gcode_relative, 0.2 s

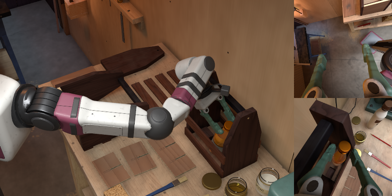R 334 -650 1104, -17 -60 -78, -85 49 -19, 42. L 252 290 1412, 42 -11 -90, -57 -81 -17, 100. Camera -638 -729 2111, 69 24 -68, 29 -96 -4

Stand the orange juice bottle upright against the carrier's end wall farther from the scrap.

T1 G91 G1 X-1.3 Y-5.7 Z-7.3 A0.2 B0.6 C-0.7 S19.4
